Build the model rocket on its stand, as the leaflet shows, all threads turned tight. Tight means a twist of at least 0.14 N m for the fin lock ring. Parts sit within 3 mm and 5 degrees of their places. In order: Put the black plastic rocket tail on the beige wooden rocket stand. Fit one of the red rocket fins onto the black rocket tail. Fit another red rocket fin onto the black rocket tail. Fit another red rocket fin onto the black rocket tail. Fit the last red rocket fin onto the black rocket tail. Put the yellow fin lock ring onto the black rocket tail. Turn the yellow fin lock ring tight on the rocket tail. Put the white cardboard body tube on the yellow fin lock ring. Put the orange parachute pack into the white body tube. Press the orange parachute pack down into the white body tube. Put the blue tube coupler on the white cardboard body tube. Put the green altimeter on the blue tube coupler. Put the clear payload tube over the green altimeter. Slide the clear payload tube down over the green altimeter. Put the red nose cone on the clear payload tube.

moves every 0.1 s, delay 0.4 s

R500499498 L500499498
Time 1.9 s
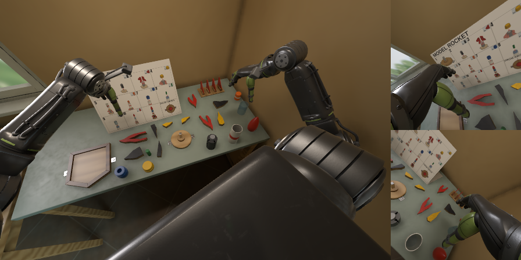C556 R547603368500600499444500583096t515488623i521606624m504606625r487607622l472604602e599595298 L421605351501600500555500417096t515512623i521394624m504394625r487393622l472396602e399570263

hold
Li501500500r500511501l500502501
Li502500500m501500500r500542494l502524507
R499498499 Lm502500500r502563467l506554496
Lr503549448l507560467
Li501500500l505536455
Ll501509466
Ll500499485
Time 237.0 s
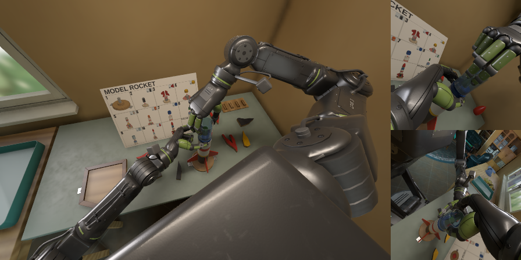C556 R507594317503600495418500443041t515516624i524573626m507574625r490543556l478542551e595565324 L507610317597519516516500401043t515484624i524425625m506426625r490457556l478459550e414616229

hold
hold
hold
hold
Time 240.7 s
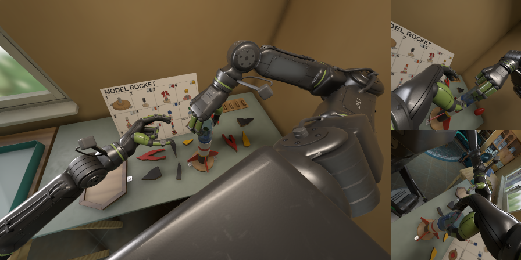C556 R508595316500600499418500443042t516516624i524572625m507573625r490543556l478542551e598562322 L478593312597519515516499401064t515493625i524414626m506414625r490459566l478461560e386592224

R500501498
R500500499
R500499499
hold
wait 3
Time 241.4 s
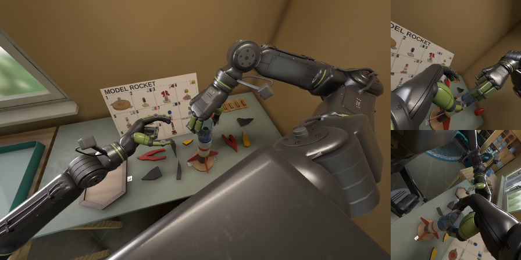C556 R508595316500600499418500443042t516516624i524572625m507573625r490543556l478542551e598563322 L478593312597519515516499401064t515493625i524414626m506414625r490459566l478461560e386592224

hold
R500502499500502500500
R499502499500505500500
hold
hold
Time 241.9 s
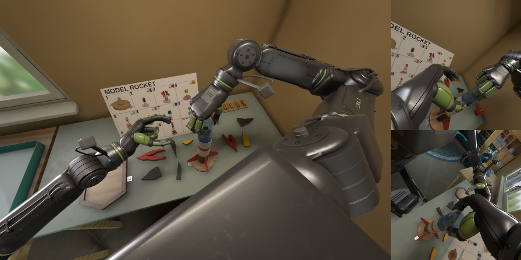C556 R508595316500600499418500443042t516516624i524572625m507573625r490543556l478542551e598562322 L478593312597519515516499401064t515493625i524414626m506414625r490459566l478461560e386592224

L499499499
hold
hold
hold
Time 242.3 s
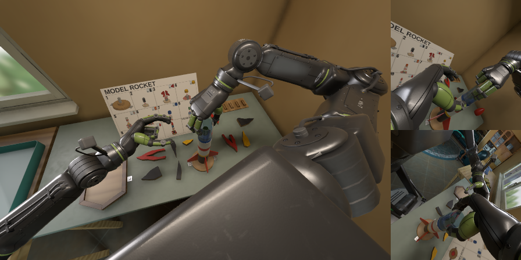C556 R508595316500600499415500447042t515516624i524572625m507573625r490543556l478542551e598561322 L478593312597519515516499401064t515493625i524414626m506414625r490459566l478461560e386592224

Rt502519497i499491498m499492498 L490503493
Rt499500500i500499500m500499500 L479507486
Rt500498500i500502500m500502500 L470510481
R500500498t500497500i500504500m501504500 L465512478
R500489498t500492500i500511500m500511500r500499502l500499501 L465511480e478442491
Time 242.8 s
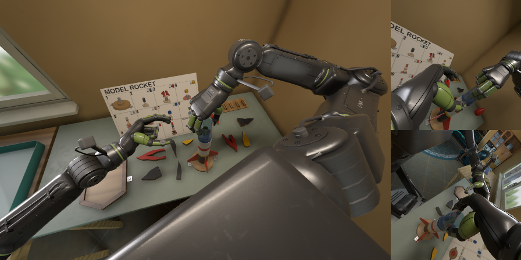C556 R508595316500600499415500447042t516516624i524572625m507573625r490543556l478542551e598561322 L478593312597519515516499401064t515493625i524414626m506414625r490459566l478461560e386592224

R501476500500501500500t500482499i500521499m500521500r500497503l501497503 L472509484e487459492
R505470505500505500500t500487499i500516499m500516500r500498506l501497504 L486505490
R511470512500510500500t500494500i500509500m500508500r500499504l501499505 L496501496
R522476522500516500500i500502500
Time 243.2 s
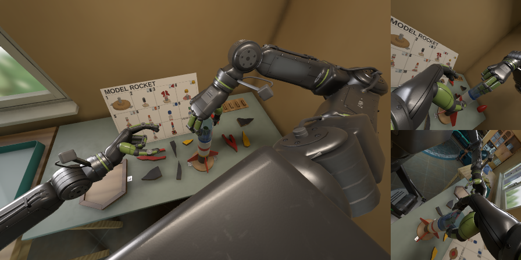C556 R508595316500600499415500447047t515513624i524575626m507576625r490543556l478542551e599561322 L467598305597519515516499401064t515493625i524414626m506414625r490459566l478461560e377576217

R532482531500521500500r500500502l501499503e532437458
R539488533500523500500t500501500r500500502l500500502
R543493531500523500500r500500502l500500502
R546498528500523499500r500500502
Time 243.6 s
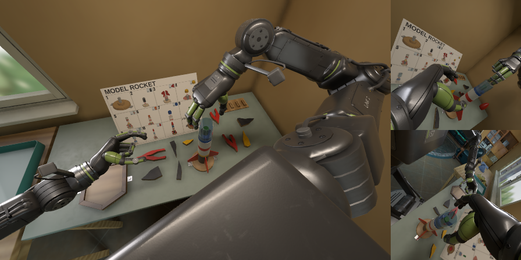C556 R510584319500600499411500454081t515498624i524594625m507594625r490540561l478539555e600557321 L459600301597519515516499401064t515493625i524414626m506414625r490459566l478461560e374565214

R548500525500523500500r500500502
R550504520500522500500
R551507514500522499500r500500501
R552510509500523499500 L500499498
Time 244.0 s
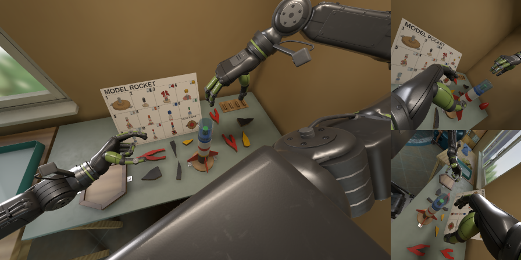C556 R525579333500600498401500485080t515499624i524595625m507595625r490540564l478539558e612531300 L459600301597519515516499401064t515493625i524414626m506414625r490459566l478461560e373565215

R552512504501523499500
R551515499501522499500e499490464
R549518495500522499500
R547522492500523499500
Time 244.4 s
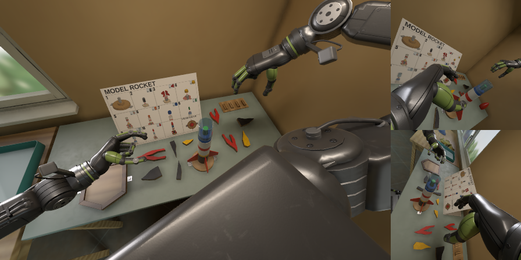C556 R547581343499600498402500520080t515499624i524595625m507595625r490540566l478539559e615522282 L459600301597519515516499401064t515493625i524414626m506414625r490459566l478461560e373565215

R546524488500523499500
R544527484500523499500
R540530483500522499500
R536534482500522499500e496497486
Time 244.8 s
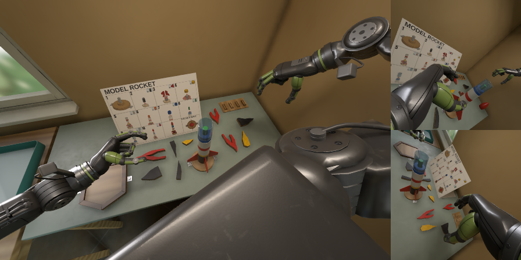C556 R569588344499600499414500552080t515499624i524595625m507594625r490540566l478539559e615519266 L459600301597519515516499401064t515493625i524414626m506414625r490459566l478461560e373565215

R533537481500523499500
R528540481500523499500
R523543483500522500500
R517547486500522500500
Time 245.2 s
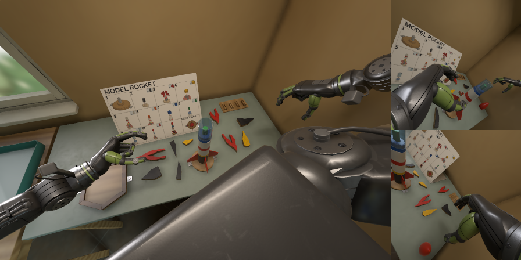C556 R589600338499600499437500578080t515499624i524595625m507594625r490540566l478539559e614519255 L459600301597519515516499401064t515493625i524414626m506414625r490459566l478461560e373565215

R512548489500522499500
R506540493500516499500
R502530497500510499500
R500516499
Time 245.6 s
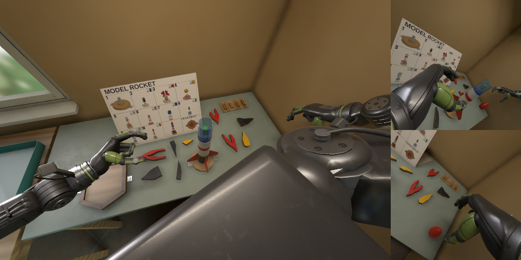C556 R601618330498600499468500595080t515499624i524595625m507594625r490540566l478539559e614520253 L459600301597519515516499401064t515493625i524414626m506414625r490459566l478461560e373565215

R499505499500501499500
hold
hold
R499498500
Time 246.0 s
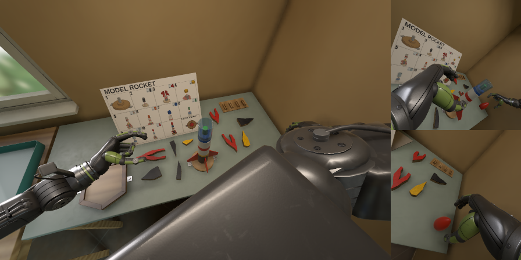C556 R605636327498600499492501600080t515499624i524595625m507594625r490540566l478539559e617524263 L459600301597519515516499401064t515493625i524414626m506414625r490459566l478461560e373565215

hold
hold
hold
hold
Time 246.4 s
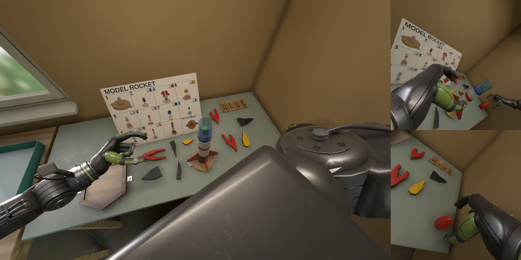C556 R605637327499600499493501600080t515499624i524595625m507594625r490540566l478539559e617525265 L459600301597519515516499401064t515493625i524414626m506414625r490459566l478461560e373565215

R499499500 L499500500
R498499501
hold
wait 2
R500506500t500506500i500494500m500495500e503508499
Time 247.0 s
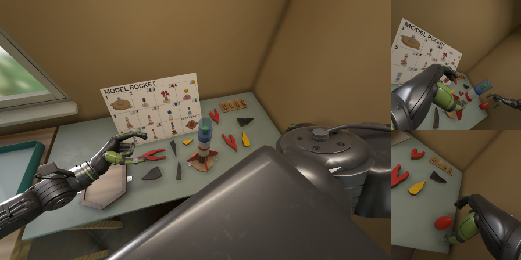C556 R605637327499600499493501600080t515499624i524595625m507594625r490540566l478539559e617525266 L459600301597519515516499401064t515493625i524414626m506414625r490459566l478461560e373565215

R500514500e505514501
R499517500t500505500i500494500m500495500e504516506
R499517500500500499500t500505500i500494500m500495500e504516505 L499500500
R500517499t500505500i500494500m500495500e504515505
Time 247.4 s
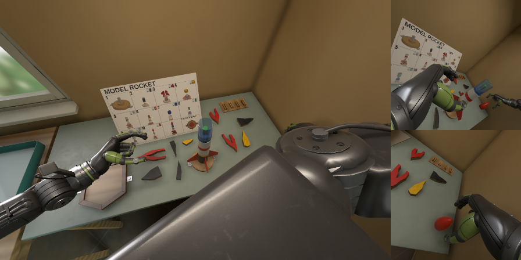C556 R605638327499600499493501600080t515499624i524594625m507594625r490540566l478539559e617524266 L459600301597519515516499401064t515493625i524414626m506414625r490459566l478461560e373565215

R499517499t500505500i500494500m500495500e503516507
R499517499t500505500i500495500m500495500e503516505
R499516499t500505500i500495500m500495500e502516505
R500516499t500504500i500495500m500495500
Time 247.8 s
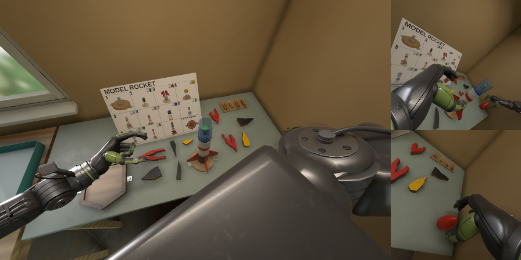C556 R605646328499600499493501600064t515507624i524585625m507587625r490540566l478539559e619532267 L459600301597519515516499401064t515493625i524414626m506414625r490459566l478461560e373565215

R499515500t500504500i500495500m500495500
R500508500t500504500i500496500m500495500
Rt500504500i500496500m500495500
Rt500504500i500496500m500495500
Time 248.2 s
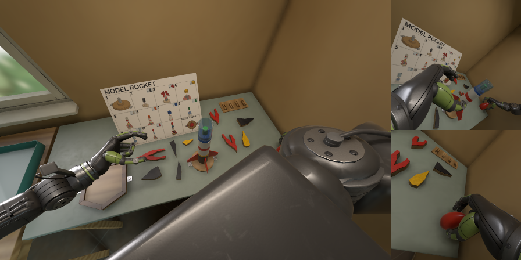C556 R605654327500600499493501600051t515513624i524579625m507581625r490540566l478539559e620538269 L459600301597519515516499401064t515493625i524414626m506414625r490459566l478461560e373565215

Rt500499500i500499500m500495500
Rt500507499i500498500m500497499r500500499
R499499499t501517497i499494499m500495498r500500497l501501498
Rt501524495i499491498m499492497
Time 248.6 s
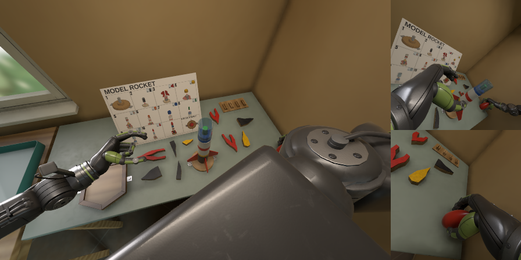C556 R605657327500600499493501600042t515517624i524574625m507575625r490540566l478539559e620542271 L459600301597519515516499401064t515493625i524414626m506414625r490459566l478461560e373565215

Rt501521496m499490497r500500497l501500497
Rt501522496i499488498m500488497r500500497l500500498
Rr500500497l500500498
Rr500500497l500500498
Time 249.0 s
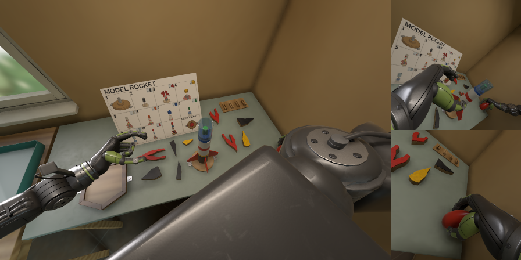C556 R605657327500600499493501600040t515518624i524573625m507574625r490540564l479540558e621542271 L459600301597519515516499401064t515493625i524414626m506414625r490459566l478461560e373565215

R499497499
R499487500t502522495r500501497l500501498
R499475500500499500500
R497463500500492500500
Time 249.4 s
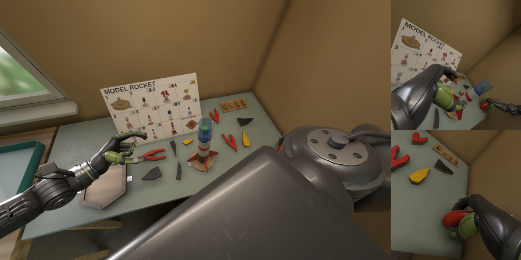C556 R605657327500600499493501600039t515519625i524572625m507573625r490540561l479540555e621542271 L459600301597519515516499401064t515493625i524414626m506414625r490459566l478461560e373565215

R494455500501485500500r500501499l500501498
R488451501501480500500
R482452503500478500500e494489467
R476454504500477501500r499501499e494491477
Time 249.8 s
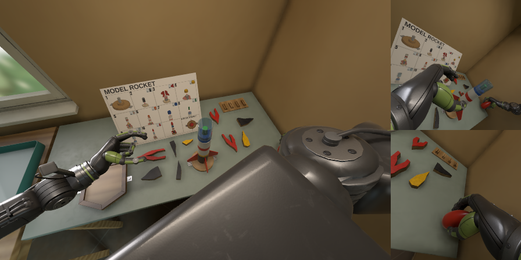C556 R605650327500600499491501600039t515519625i524571625m507573626r490541558l478541553e620537270 L459600301597519515516499401064t515493625i524414626m506414625r490459566l478461560e373565215

R471456505500477501500e495493484
R467459504500477501500
R465461503499477500500
R462464502499477500500
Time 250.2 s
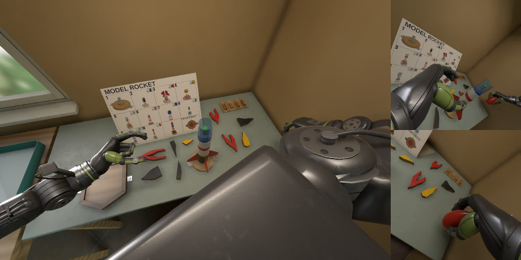C556 R599629329500600500461500592039t515519625i524571625m507573626r490542557l478542551e617529256 L459600301597519515516499401064t515493625i524414626m506414625r490459566l478461560e373565216

R460466502500477501500
R459467501500477501500
R458468499500477501500
R456470498500477501500
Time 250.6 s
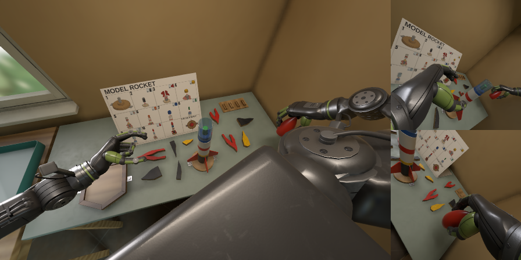C556 R585612330500600499432501573038t515519625i524571625m507573626r490542556l478542551e616525252 L459600301597519515516499401064t515493625i524414626m506414625r490459566l478461560e373565215

R455472497500477501500
R455474496499477500500e502501534
R454474495499477500500e501502539
R454476493500477501500
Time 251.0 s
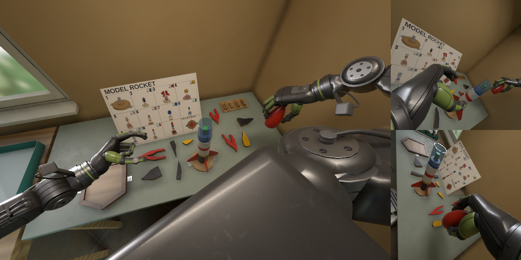C556 R567598330500600499411500545038t515519625i524571625m507573626r490542556l478542551e616525256 L459600301597519515516499401064t515493625i524414626m506414625r490459566l478461560e373565215

R453477491500477501500t503522495r500501500
R453478490500477501500
R453480489500477500500
R452483487500477500500
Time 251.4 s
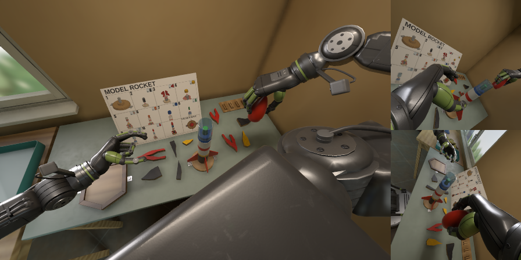C556 R548587329501600499401501511038t515519625i524571625m507573626r490542556l478542551e617526270 L459600301597519515516499401064t515493625i524414626m506414625r490459566l478461560e373565215

R452485485500477501500
R454489483499478501500
R459495483499481500500
R473504487500487500500e463535537
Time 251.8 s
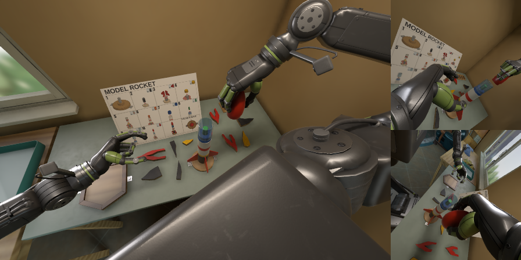C556 R527578324501600499403501476039t516518625i524571626m507573625r490543556l478542551e615533293 L459600301597519515516499401064t515493625i524414626m506414625r490459566l478461560e373565215

R487511492500493501500e483519513
R497509495500497501500
hold
hold
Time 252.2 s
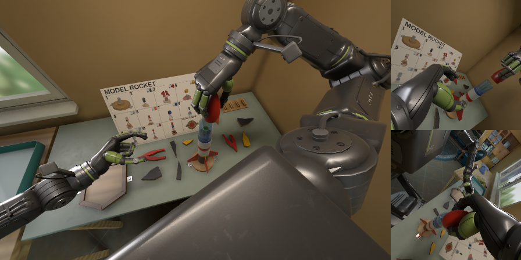C556 R510575318501600499415500447039t516518625i524572626m507573625r490543556l478542551e598554323 L459601301597519515516499401064t515493625i524414626m506414625r490459566l478461560e373565215

hold
hold
hold
R500499498
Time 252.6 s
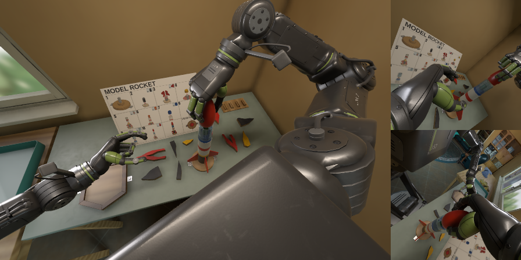C556 R508578317501600499417500444039t516518625i524572626m507573625r490543556l478542551e594559327 L459600301597519515516499401064t515493625i524414626m506414625r490459566l478461560e373565215

hold
hold
hold
hold
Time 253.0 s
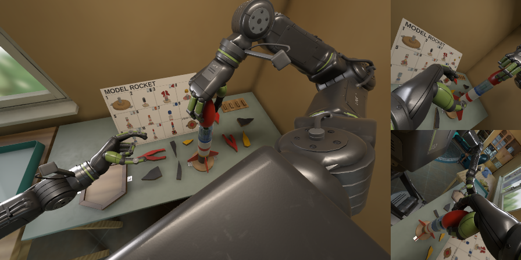C556 R508578317501600499417500444039t516518625i524572626m507573625r490543556l478542551e594559327 L459600301597519515516499401064t515493625i524414626m506414625r490459566l478461560e373565215

hold
hold
R501499498
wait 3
R501500498
R501501497
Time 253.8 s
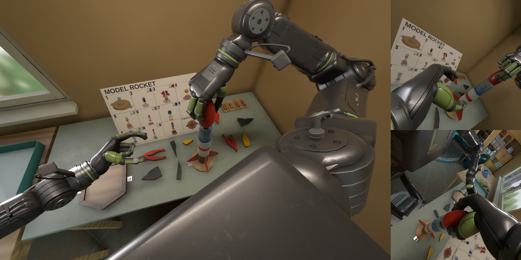C556 R508578317501600499417500444039t516518625i524572626m507573625r490543556l478542551e594559326 L459600301597519515516499401064t515493625i524414626m506414625r490459566l478461560e373565215

R501502497
R500502498
R500503499
R500504499
R500503499
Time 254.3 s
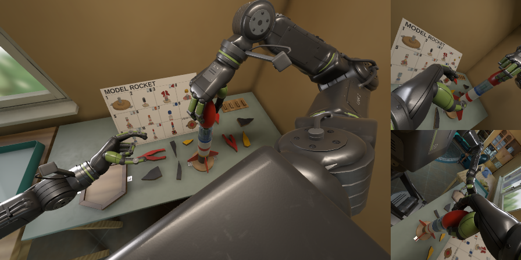C556 R508579316501600499417500444039t516518625i524572626m507573625r490543556l478542551e595559326 L459600301597519515516499401064t515493625i524414626m506414625r490459566l478461560e373565215

R500503498
hold
hold
Rt501523495
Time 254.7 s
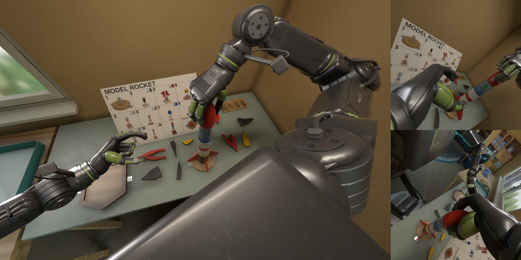C556 R508580316501600499417500444039t516518625i524572626m507573625r490543556l478542551e595558325 L459600301597519515516499401064t515493625i524414626m506414625r490459566l478461560e373565215

hold
hold
hold
hold
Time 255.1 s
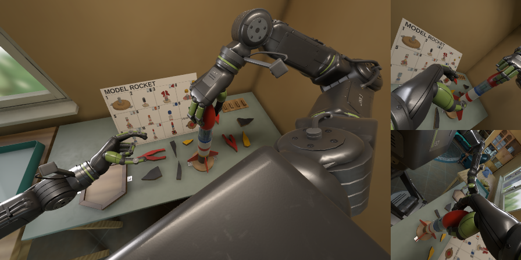C556 R508582316501600499417500444039t516518625i524571626m507573625r490543556l478542551e596558325 L459600301597519515516499401064t515493625i524414626m506414625r490459566l478461560e373565215

hold
R500502499
R499504499
R499505499
R499504499
R500503499
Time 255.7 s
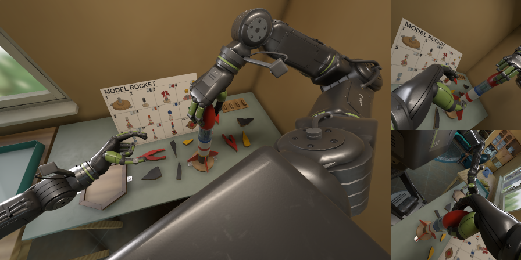C556 R508582316501600499417500444038t516519625i524571626m507573626r490543556l478542551e596558325 L459600301597519515516499401064t515493625i524414626m506414625r490459566l478461560e373565215

R500503498
hold
hold
hold
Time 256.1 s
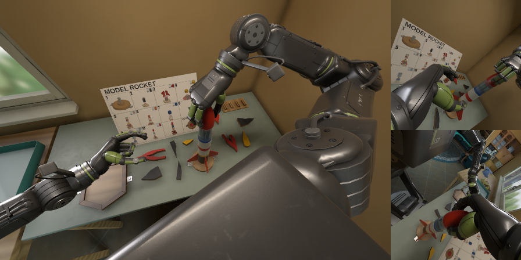C556 R508584316501600498417500444038t516519625i524571626m507573626r490543556l478542551e596559325 L459600301597519515516499401064t515493625i524414626m506414625r490459566l478461560e373565215

hold
hold
hold
Rt501512498i499495499m500495499
Rt501500500i500499500m500499500
